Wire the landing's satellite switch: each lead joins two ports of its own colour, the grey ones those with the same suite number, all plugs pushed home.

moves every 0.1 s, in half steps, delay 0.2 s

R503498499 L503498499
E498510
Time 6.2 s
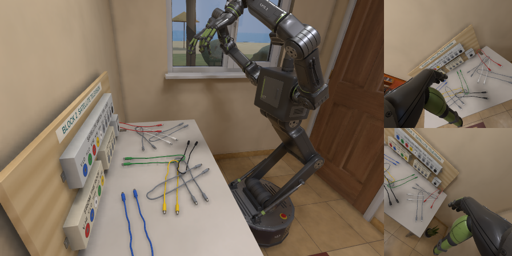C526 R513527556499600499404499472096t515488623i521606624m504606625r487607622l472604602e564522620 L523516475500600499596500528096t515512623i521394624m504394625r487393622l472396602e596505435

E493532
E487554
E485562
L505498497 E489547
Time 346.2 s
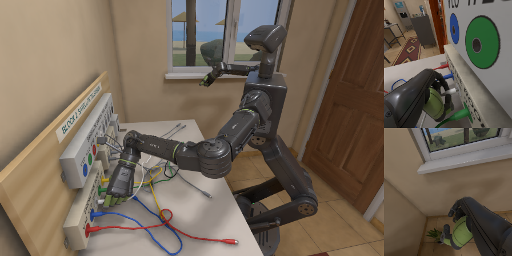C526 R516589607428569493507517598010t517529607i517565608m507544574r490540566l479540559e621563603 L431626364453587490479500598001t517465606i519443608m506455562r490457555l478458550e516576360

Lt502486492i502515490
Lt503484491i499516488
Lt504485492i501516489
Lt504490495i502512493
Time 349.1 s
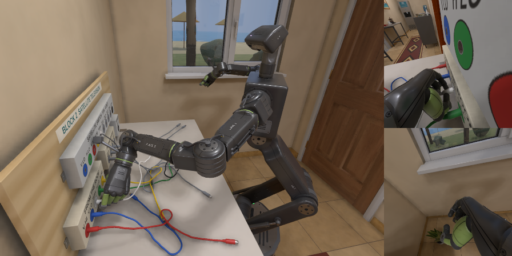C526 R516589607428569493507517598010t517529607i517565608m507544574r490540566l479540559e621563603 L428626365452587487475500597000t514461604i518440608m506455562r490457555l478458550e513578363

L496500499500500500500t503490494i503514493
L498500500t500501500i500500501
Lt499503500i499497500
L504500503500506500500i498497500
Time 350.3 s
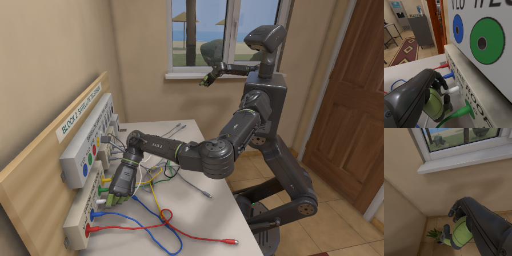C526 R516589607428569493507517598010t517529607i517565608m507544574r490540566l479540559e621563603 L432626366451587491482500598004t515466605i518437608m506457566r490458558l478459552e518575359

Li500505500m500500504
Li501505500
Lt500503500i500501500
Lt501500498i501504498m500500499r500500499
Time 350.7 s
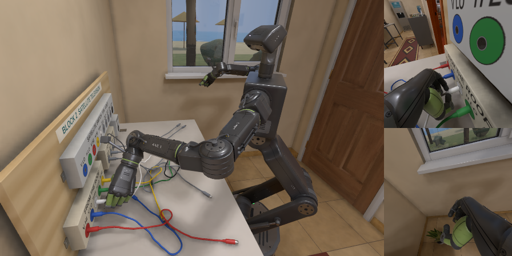C526 R515589607428569493507517598010t517529607i517565608m507544574r490540566l479540559e621563603 L432626365451587491481500598000t517464607i518442609m506457574r490460566l479461559e518575359

Lt501496496i501506495m500500497r500500497l500500498
Lt501491495i502510494l501500497
Lm500500497r500500497
Lt501490495i502511494m500500497r500500497l501499497
Lm500500497r500500497
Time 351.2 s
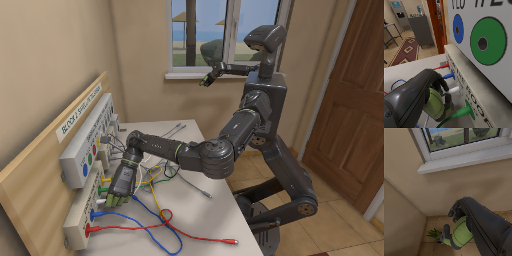C526 R515589607428569493507517598010t517529607i517565608m507544574r490540566l479540559e621563603 L432626365451587491481500598000t518464605i518443608m506456572r490460563l479461557e518575359

Lm500500497r500500497l500500498
Lm500500497r500500497l500500498
hold
L498498500m500500497r500499497l500499498
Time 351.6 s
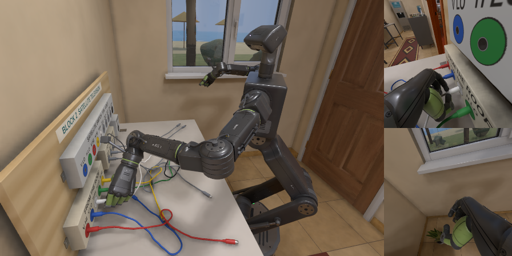C526 R515589607428569493507517598010t517529607i517565608m507544574r490540566l479540559e621563603 L432626365451587491481500598000t518464606i518443608m507456567r490460559l479460553e518575359

L494498501
L492498500
L488496500m500499498r499499499l500499499
L485496501
L485496501
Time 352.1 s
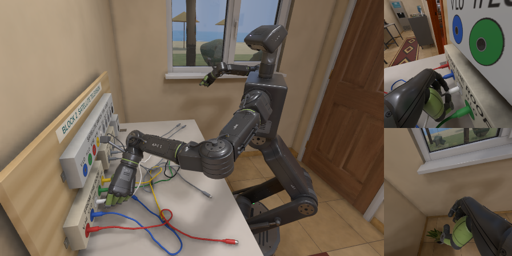C526 R516589607428569493507517598010t517529607i517565608m507544574r490540566l479540559e621563603 L432626365451587491481500598000t517464605i518443608m507456564r490459557l479459552e517576359

L485496501r500498499l500499499
L485496501
hold
hold
L486498499500510502500
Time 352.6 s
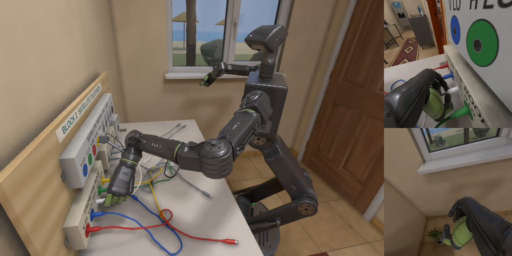C526 R516588607428569493507517598010t517529607i517565608m507544574r490540566l479540559e621563603 L432626365451587490481500598000t516464605i518443608m507455563r490457556l478458551e517576360

L486500497500516502500
L486504497500512500500
L488506498
hold
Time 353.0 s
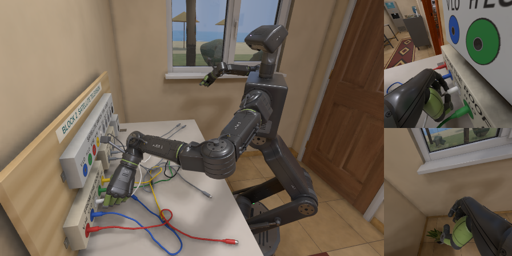C526 R516588607428569493507517598010t517529607i517565608m507544574r490540566l479540559e621563603 L431627365450587494488500599000t516464605i519443607m507455563r490457556l478458551e518575358

L488500500
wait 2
R501484484502488498500 L494500501t501495498i501506497
R507464465503474496500 L496500501t501500500i500501500
R512450449505466495500 Lt500502500i500498500
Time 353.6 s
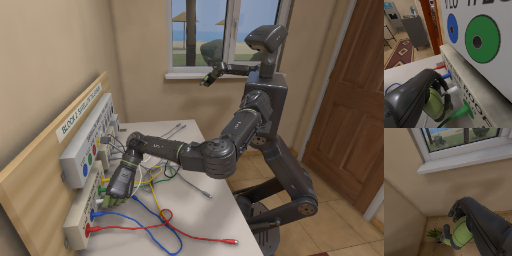C526 R516588607429570492506517598010t517529607i517565608m507544574r490540566l479540559e622563603 L431627365451587494489500599000t516464605i519443607m507455563r490457556l478458551e519575358

R515442442505460495500 L498496502t500505501i499496500
R516436438507454495500 L509480504t500507501i499493500m500501503r500501502l500501501
R518434436507452495500 L528462505t501506501i499494500m500500506r500503503l501503503
R520434435507452495500 L551454510t502502501m500502507r500501505l500502504
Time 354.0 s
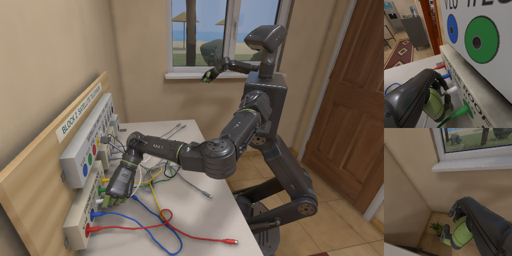C526 R519577595435573476479513597010t517529607i517565608m507544574r490540566l479540559e626563602 L431626365450587495489500599005t516467605i518439608m507455563r490457556l478458551e519574358

R520434435509454498500 L570458517i500499500m500500506r500501503l501502506
R520434435509454498500 L571466536500508500500m500500505r500499505
R519432434508452500500 L560474558500518498500i500501500r500501505l501500504
R516434436508452500500 L539484583500530498500m500500503r500501505l500500502
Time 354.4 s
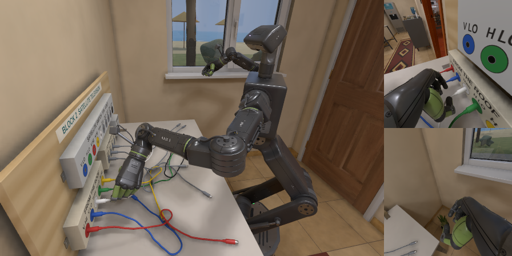C526 R524563579449577461447508584010t517529607i517565608m507544574r490540566l479540559e623561603 L443617369450586495490500599010t517471606i517435608m507457571r490459561l478461556e527567353

R516436436508454500500 L520494597500538500500t499506500i499494500l500500502
R516436438508456500500 L509500605500540500500t498517505i498483505
R515442444506460501500 L506500607500540498500t498520512i498479515
R511452453504468501500 L506500607500542498500t499519515i499486514
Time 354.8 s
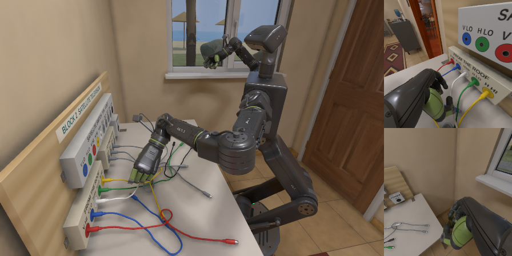C526 R529548564465580451421503561010t517529607i517565608m507544574r490540566l479540559e615556605 L451614388450587506514500599014t517473607i517432608m507457574r490460566l479461559e527567353

R509464465504476501500 L507498605500542500500t499511511i500493509
R506480481502486500500 L507498605502540500500i500497503e465522524
L507498605502540500500t500502502e462520527
Re511496498 L507498605500542500500
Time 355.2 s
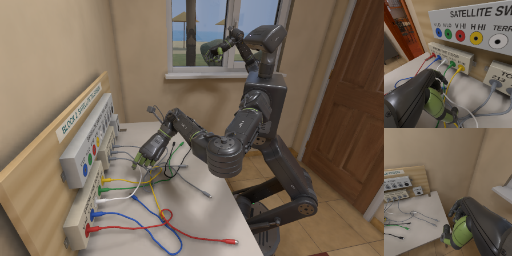C526 R532539555476582448409501542010t517529607i517565608m507544574r490540566l479540559e608552606 L452614412455587521543500590045t515495622i515413623m507457574r490460566l479461560e519573358

R502500500500500502500 L507500605500542500500i500499500
R502498500 L507500605502540500500
L507500605502540500500
L507500605500540500500
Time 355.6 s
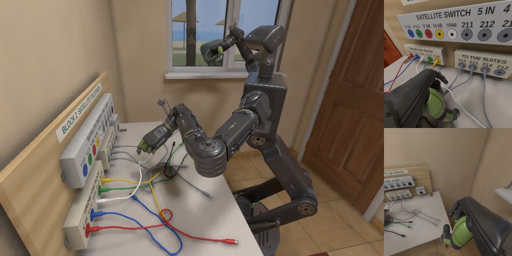C526 R532539554476582448409500541010t517529607i517565608m507544574r490540566l479540559e610552605 L454614436464587534569500572047t515496624i515411624m507457574r490460566l479461560e510580366

L507498605500542500500e460516547
L507498603500542500500
L507498603502540500500
L507498605502540500500
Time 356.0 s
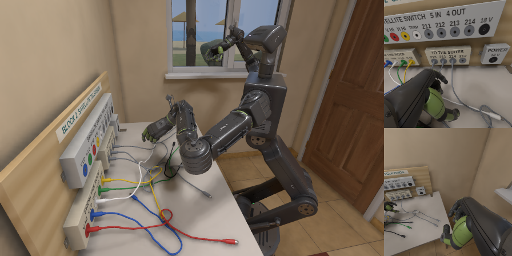C526 R532539555476582448409500541010t517529607i517565608m507544574r490540566l479540559e610552605 L456614460476587544588500547047t515496623i515411624m507457574r490460566l479461560e501585377

L507498603500540500500e466510559
L506498597500538500500e469504557
L506498589502534500500e475506554
L506498576502530498500e481504547
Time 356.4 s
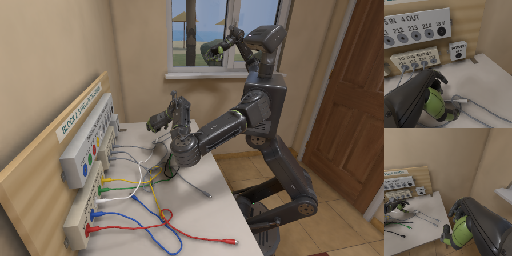C526 R532539555476582448409500541010t517529607i517565608m507544574r490540566l479540559e610552605 L458614483491587549598500518047t515496623i515411624m507457574r490460566l479461560e494587390

L505496560502524500500e485500538
L504498531502514500500
L503498507
hold
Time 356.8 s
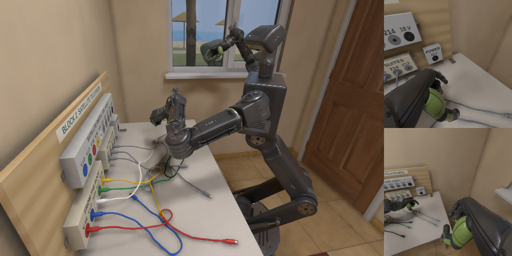C526 R532539555476582448409500541010t517529607i517565608m507544574r490540566l479540559e610552605 L459614499501587550600500497047t515496623i515411624m507457574r490460566l479461560e490588398

L501498496
hold
hold
hold
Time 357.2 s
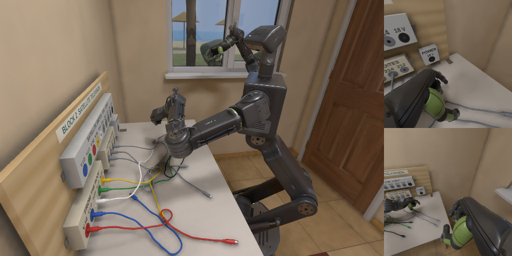C526 R532539555476582448409500541010t517529607i517565608m507544574r490540566l479540559e610552605 L459614499502586550600500497047t515496623i515411624m507457574r490460566l479461560e490588398

L501500496
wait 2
L503498496
hold
B496502500
B485506500
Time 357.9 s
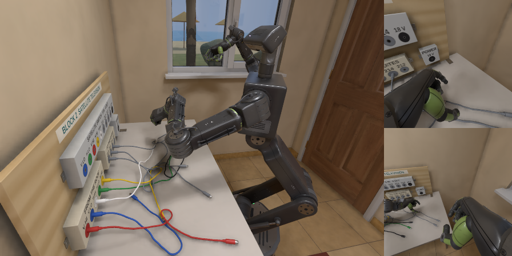C526 R532539555476582448409500541010t517529607i517565608m507544574r490540566l479540559e610552605 L459614499502586550600500497047t515496623i515411624m507457574r490460566l479461560e491588398

B471512500
B460517500
R513492486 B455520499
L503496494 B457519499
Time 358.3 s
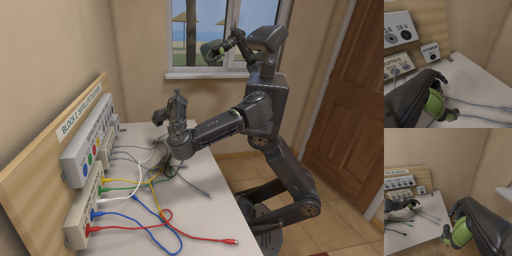C526 R538540550477582447409501541010t517529607i517565608m507544574r490540566l479540559e619552597 L466615494502587550600499497047t515496623i515411624m507457574r490460566l479461560e500588389

B467514500
L490504508498500500500 B483507500
hold
L490506510
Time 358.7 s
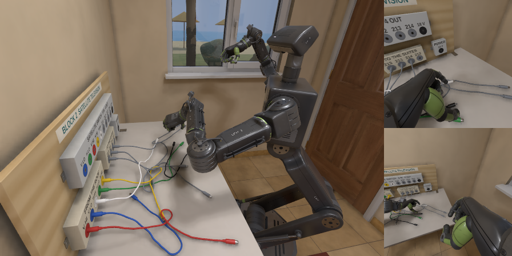C526 R554538534476582448409499541010t517529607i517565608m507544574r490540566l479540559e631552586 L481613479501586551600501497047t515496623i515411624m507457574r490460566l479461560e511588379

hold
hold
hold
hold
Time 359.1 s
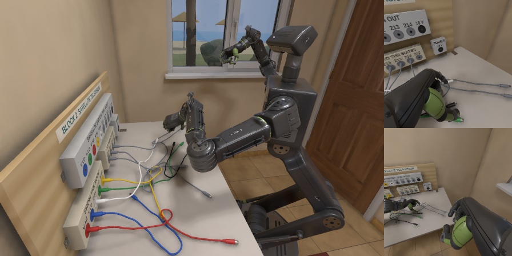C526 R551540537476582447409501541010t517529607i517565608m507544574r490540566l479540559e630552587 L479615482502587550600500497047t515496623i515411624m507457574r490460566l479461560e510588380

hold
hold
hold
hold
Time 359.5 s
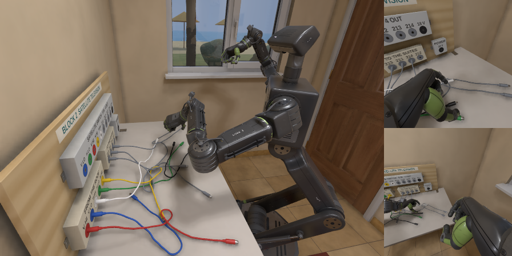C526 R552539536476582448409500542010t517529607i517565608m507544574r490540566l479540559e630552587 L480614481501587550600500497047t515496623i515411624m507457574r490460566l479461560e511588380

L505520497
L507542497
L505560497
L502564498
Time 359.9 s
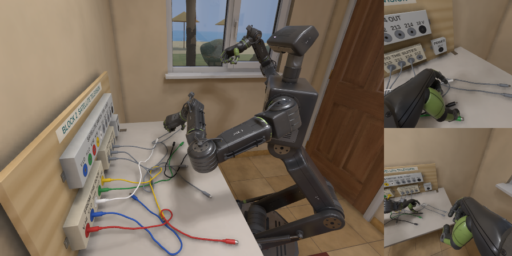C526 R552539536476582448409500541010t517529607i517565608m507544574r490540566l479540559e630552587 L480618481502587550600500497047t515496623i515411624m507457574r490460566l479461560e512590379

L502558498
L502544498
L503522496
hold
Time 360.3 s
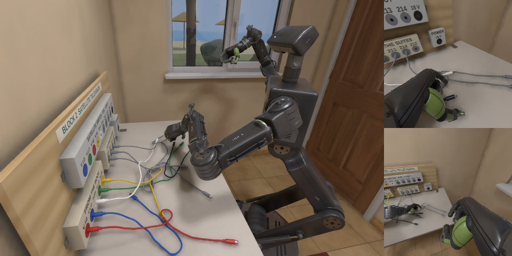C526 R552539536476582448409500542010t517529607i517565608m507544574r490540566l479540559e630552587 L481631481502587550600500497047t515496623i515411624m507457574r490460566l479461560e515597379

L500498498
hold
L498498498
L489494494500500508500e497490495
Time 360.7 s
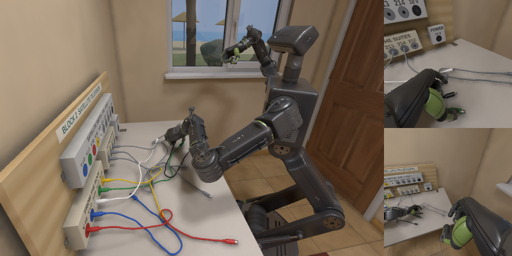C526 R552539536476582448409500542010t517529607i517565608m507544574r490540566l479540559e630552587 L481633481502587550600500497047t515496623i515411624m507457574r490460566l479461560e515597379

L477490492501500514500e500492492
L471490491501502518500
L472492489501502518500
L481502492500500512500
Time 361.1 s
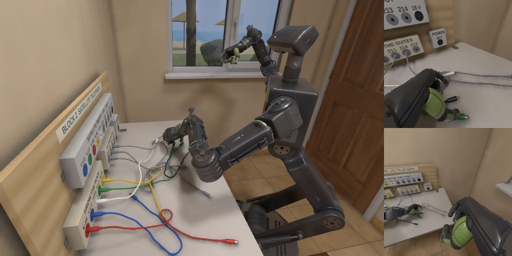C526 R552539536476582448409500541010t517529607i517565608m507544574r490540566l479540559e630552587 L475631479493586550599511496047t515496623i515411624m507457574r490460566l479461560e515596377

L491514496501500506500
L498520498
L503520496
L508510500
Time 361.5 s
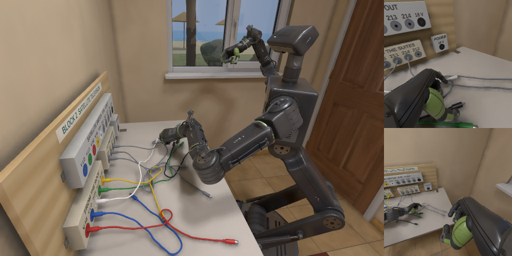C526 R552539536476582448409500542010t517529607i517565608m507544574r490540566l479540559e630552587 L473634479489586551599515496047t515496623i515411624m507457574r490460566l479461560e516598377

L516502501
L522498502
L524496504
L525496507
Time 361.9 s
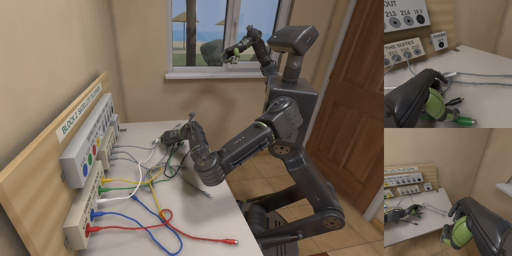C526 R552539536476582448409500542010t517529607i517565608m507544574r490540566l479540559e630552587 L476636479489585551599515496047t515496623i515411624m507457574r490460566l479461560e517599377

L523496506t500498498i500504495
L514492503t501492492i501512484
L506486499t500488483i501511484
L505482497499500496500t500489485i501509489
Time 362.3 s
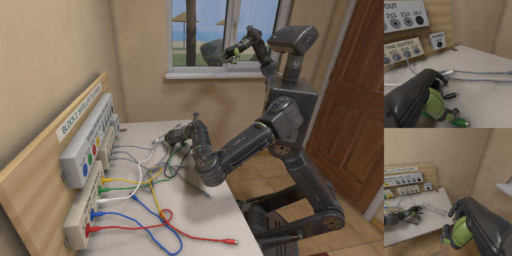C526 R552539536476582448409500542010t517529607i517565608m507544574r490540566l479540559e630552587 L480635481489586551599515496041t516493621i515417619m507457574r490460566l479461560e517601378

L507484495500500490500t500491490i501509497
L509488498500500488500t501491497i501512500e492484499
L509492496500500488500t501492500i500503500e492484499
L509496496500500490500t500496499i500501499m500500499r500500499l500500499
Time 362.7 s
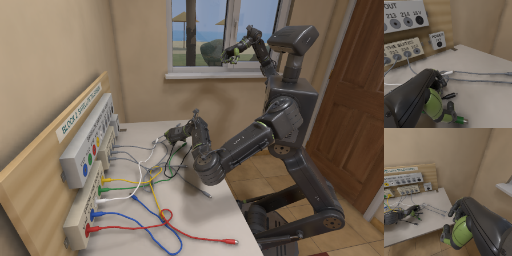C526 R552539536476582448409500541010t517529607i517565608m507544574r490540566l479540559e630552587 L481632481494586550599509496021t516480606i517430608m507457574r490460566l479461560e516598378

L507498495500500490500t500501500i500503500m499500500r499500500l501500500
L507498497500500492500t500499500i500502500r499500500
L505498497499500494500t500499499i501506498m500500498r500500499l500500499
Lt500497500i500502500m501500500r501500500l500500501
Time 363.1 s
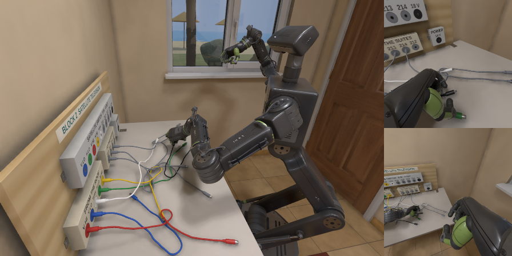C526 R552539536476582448409500542010t517529607i517565608m507544574r490540566l479540559e630552587 L483632480501587550600502496016t517476606i517433608m506457574r490460566l479461559e515597377

Lt501496500
Lt500498500i500501500m500500501l501500500
Lt501494498i501506497m500500498r500499498l500500498
Lt500500499i500502499m499500500r499500500l500500499
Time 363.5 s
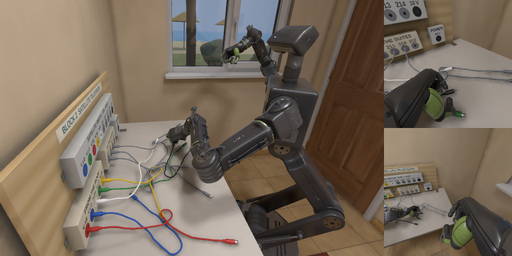C526 R552539536476582448409500542010t517529607i517565608m507544574r490540566l479540559e630552587 L483632480502587550600500496011t517472606i518436608m507457574r491460566l479461560e515597377

Lt501496499i501504499m500500498r499500498l500500499
Lt500501501i499496502m500500502r500500501l500500501
Lr500500501
L500500498t500502501
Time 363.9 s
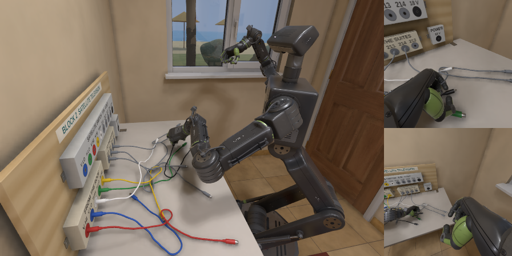C526 R552539536476582448409500541010t517529607i517565608m507544574r490540566l479540559e630552587 L483632480502587550600500496006t518469605i518439606m506457572r490460564l479461559e515597377

L492510499
L484520497500498500500
L484522497
L486522499500498500500
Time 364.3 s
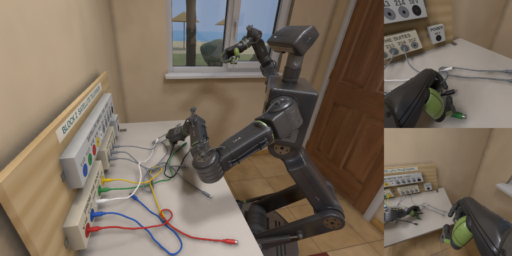C526 R552539536476582448409500542010t517529607i517565608m507544574r490540566l479540559e630552587 L481634480502587550600500496009t518471606i518435608m507457574r490460566l478461559e515597378

L492522499
L496520497
L500518498
L502516498
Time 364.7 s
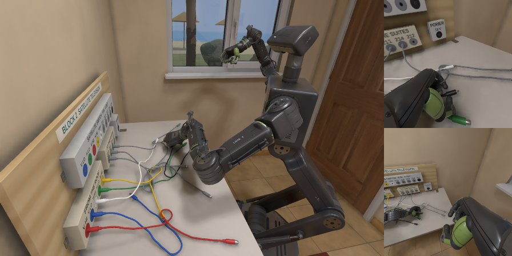C526 R552539536476582448409500542010t517529607i517565608m507544574r490540566l479540559e630552587 L479640480501587550600500497010t518471606i518435608m507457574r490460566l478461559e516600378

L502510498
hold
hold
Lt500495500i501505500
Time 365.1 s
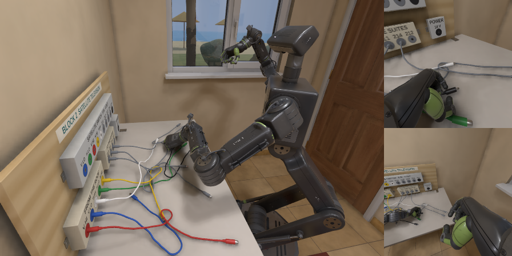C526 R552539536476582448409500541010t517529607i517565608m507544574r490540566l479540559e630552587 L479642480501587550600500497009t518471606i518435607m507457574r490460566l478461559e517601379

hold
hold
Li500505500
hold
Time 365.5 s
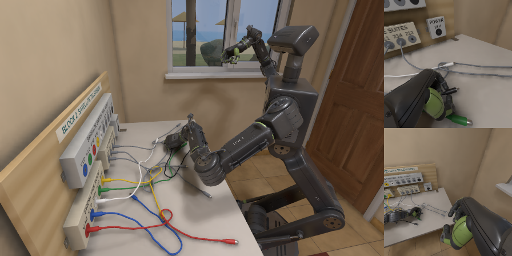C526 R552539536476582448409500542010t517529607i517565608m507544574r490540566l479540559e630552587 L479642480501587550600500497003t518467606i518440607m507457574r490460566l478461559e517601379

Li499499500
L500500498t500495497i501506497m500500499r500500499l501500499
Lt501488494i503512493m500500497r500500497l501500497
Lt502483491i504517490
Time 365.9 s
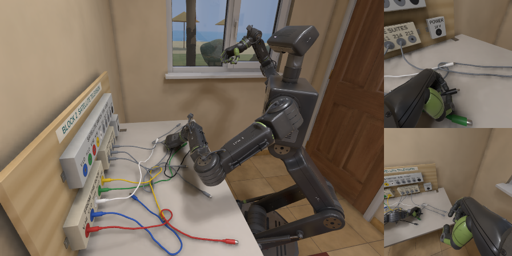C526 R552539536476582448409500542010t517529607i517565608m507544574r490540566l479540559e630552587 L479642480501587550600500497002t518466606i518441607m507457574r490460566l479461559e517601379

Lt501487494i501513493m500500497r500500497
Lt501487493i500514493m500500497r500500497l501499497
Lt501488494i500512494m500500497
Lt501486492i499514492m500500497r500500497
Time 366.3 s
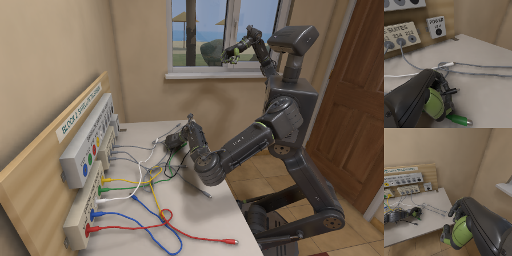C526 R552539536476582448409500542010t517529607i517565608m507544574r490540566l479540559e630552587 L479642480501587550600500497000t518465606i522443607m507457570r490460562l479461556e517601379

Lt502484491i502515491m500500497r500499497l500500498
L501484496t502482489i501517489m500500497l500500498
L501456492m500500497r500499497l500500498e492478490
L500440467502508500500t502484491i503515491m500500497l500499498e495458460
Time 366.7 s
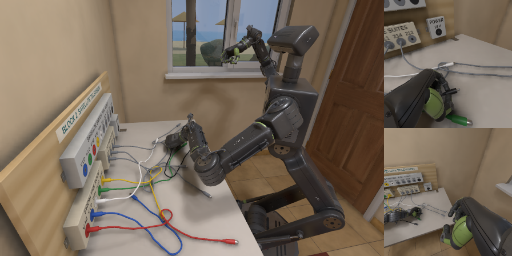C526 R552539536476582448409500542010t517529607i517565608m507544574r490540566l479540559e630552587 L479641480502587550600500497000t517465606i519444607m507457567r490459559l479460553e517600378

L499442431500520500500t501489494i502511494m500500497
L499446408500526500500t501491495i501509495m500499498r500499499
L500448400502528500500i502509495l500499499
L503458399500528498500m500498499r499499499
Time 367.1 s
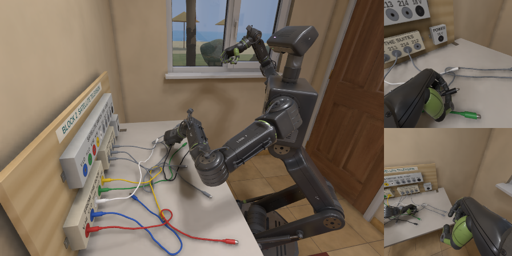C526 R552539536476582448409500541010t517529607i517565608m507544574r490540566l479540559e630552587 L479629467507587549599500485000t517465606i519443608m507456563r490459557l479459551e519589364

L505468397500530498500t501488494i502511494r499498499
L511480396500530500500t501490495i501510495
L514488395500530500500t502489494i502511494
L516496395500532498500t502490495i502510495
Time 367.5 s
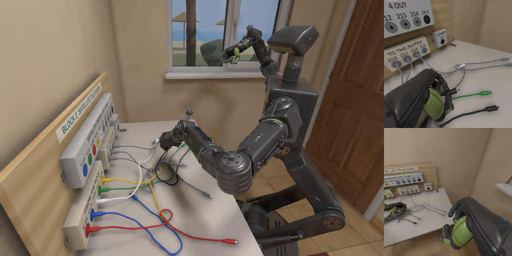C526 R552539536476582448409500541010t517529607i517565608m507544574r490540566l479540559e630552587 L481622441519587546592500461001t517465606i518444608m507455562r490457556l478458550e532576345

L516500395500532498500t502488494i502511494
L518502395500532500500t502487493i502512493
L519504396500532500500t501488494i502511494
L519504398500532500500t501490495i502509495
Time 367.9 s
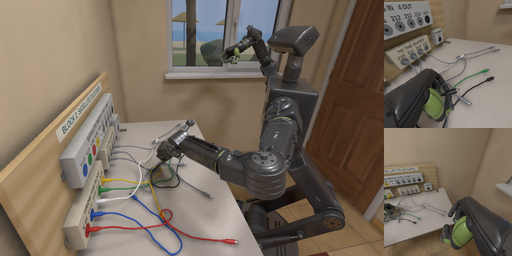C526 R552539536476582448409500541010t517529607i517565608m507544574r490540566l479540559e630552587 L484622420528587541583500444001t517465606i519444608m507454562r490457556l478458550e545569335

L519504400502532500500t501488494i502511494
L521504400502532500500t502487493i502512493
L527506399500532500500t503485491i503514491
L534508405500532500500t503483490i503515490
